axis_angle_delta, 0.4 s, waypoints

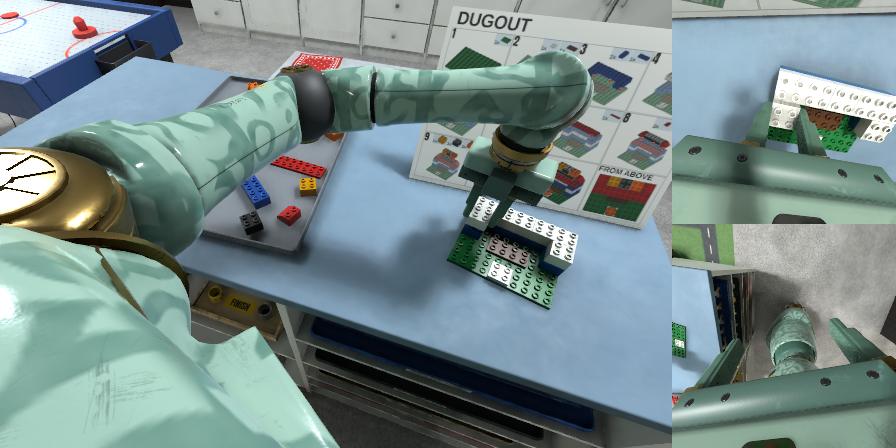R 339 -323 296, 0 0 -100, -63 -78 0, 110. L 593 158 52, 1 0 -100, 28 -96 0, 30. Base. Head 50 51. Camera 191 58 444, 41 48 -78, 76 -65 0

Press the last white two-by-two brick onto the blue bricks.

right position: 0.0 0.0 0.0
left position: 0.1 0.0 -0.3; gripper: 0.0
base: 0.0 0.0 0.0
